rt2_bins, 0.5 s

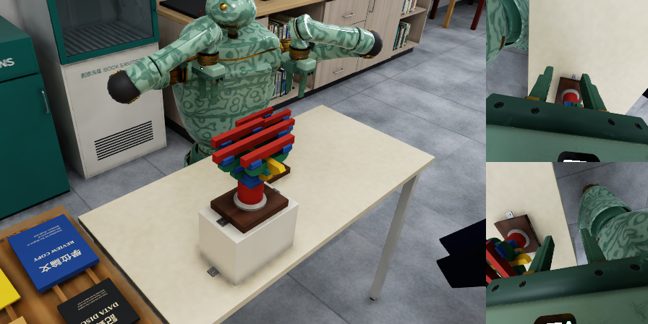R 325 -156 1017, 0 0 -100, -95 -32 0, 45. L 375 134 1017, 0 0 -100, 95 33 0, 45. Base. Camera 1509 -569 1642, -74 34 -57, 40 92 3

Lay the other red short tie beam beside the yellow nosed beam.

1 128 128 128 128 128 128 151 128 128 128 128 128 128 151 128 128 128
